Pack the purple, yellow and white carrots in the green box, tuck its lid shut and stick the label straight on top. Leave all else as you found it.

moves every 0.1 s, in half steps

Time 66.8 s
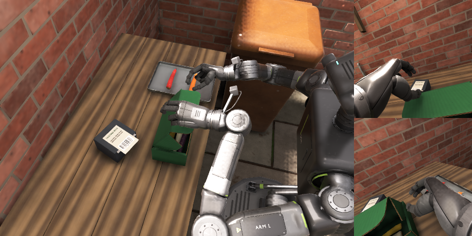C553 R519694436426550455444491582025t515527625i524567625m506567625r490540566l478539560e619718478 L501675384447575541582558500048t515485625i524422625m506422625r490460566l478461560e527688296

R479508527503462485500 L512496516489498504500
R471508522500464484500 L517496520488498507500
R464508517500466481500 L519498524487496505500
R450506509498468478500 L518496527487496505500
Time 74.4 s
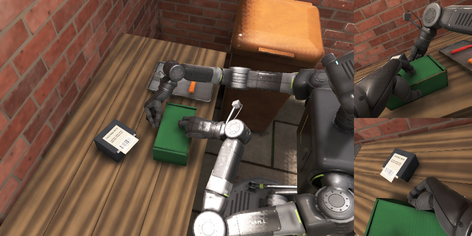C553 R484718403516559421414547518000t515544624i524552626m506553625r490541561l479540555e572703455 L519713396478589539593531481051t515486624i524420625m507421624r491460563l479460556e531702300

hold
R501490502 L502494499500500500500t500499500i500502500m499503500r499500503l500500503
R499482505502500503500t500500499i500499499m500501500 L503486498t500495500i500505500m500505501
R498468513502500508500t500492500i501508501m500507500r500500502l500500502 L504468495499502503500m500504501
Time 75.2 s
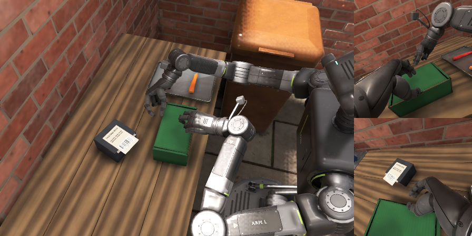C553 R486707411507564424408534520020t515529624i523564625m506565625r490540566l478540558e574701460 L518701393473588539590537479040t515480624i524425625m506426625r490460566l478461559e528695299

R556462555511498531500 L453454456499506522500t501491499i500505499m500505499r500499498l501500498
R567466558513498534500l500499501 L436464443497508527500t500501500i500501500m500500501r500500501l500501500
R571468558513498534500 L425474435498510532500t500503500m500498500r500500501
R571468558513498534500 L416488440498510532500m500497501l500500501
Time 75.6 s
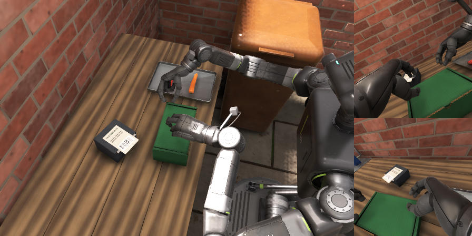C553 R498701423492571430403509521022t515528624i523565625m506566625r490540566l478539559e589704473 L503694382459582540580554473038t515480624i524427625m506426625r490460566l478461559e530691283

R571470558513498534500 L411504448499508531500i500499500e531502414
R564472553511496531500l501500500 L408520459499508531500e530508433
R555476546509496527500 L408532466499508531500
R539482530507498519500 L417540473500508528500
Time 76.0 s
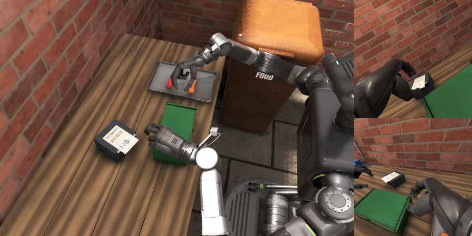C553 R510696434477573436403486519022t515528624i523565625m506566625r490540566l479539559e607705483 L484698374445572542565569468040t515481624i524426625m506425626r490460566l478461559e536693269

R526490520504500511500 L427548475499508526500
R511494507503500505500 L446548479499506522500
R505496501 L463548485499504517500
L481536491500504512500
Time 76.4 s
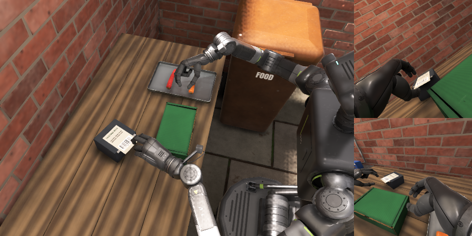C553 R512695436474574437403483519022t515528624i523565625m506566625r490540566l479539559e612705484 L473708371437565543554576464040t515481624i524426625m506425626r490460566l478461559e541700266

R502498499 L492524495
L499510498500500504500
L502502499501500502500
L502498499
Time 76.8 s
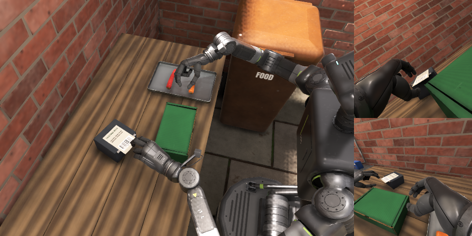C553 R512695436474573437403483519022t515528624i523565625m506566625r490540566l479539559e612705484 L472711370436563544552578464040t515481624i524426625m506425626r490460566l478461559e542703266

hold
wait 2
L502496499
L500496500
L500496500
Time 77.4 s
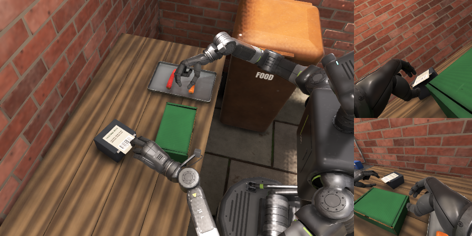C553 R512695436474573437403483519022t515528624i523565625m506566625r490540566l479539559e612705484 L472710370436563544552578464040t515481624i524426625m506425626r490460566l478461559e542703266

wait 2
L498500501t500495500i500504500m500505500
L495502503
L486506508i500504500m500506500e492500514
L482510513t500496500i500504500m500506500e491502519
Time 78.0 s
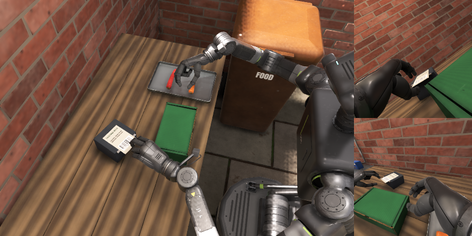C553 R512695436474573437403483519022t515528624i523565625m506566625r490540566l479539559e612705484 L470711371436563544552578464032t515476624i524430625m506430626r490460566l478461559e542703267

L477512516t500497500i500504500m500506500e489506525
L476514519t500497500i500504500m500506499e490510527
L475510517t500497500i500504500m500506499e489508525
L480506514t500496500i500504500m500505500e492504521
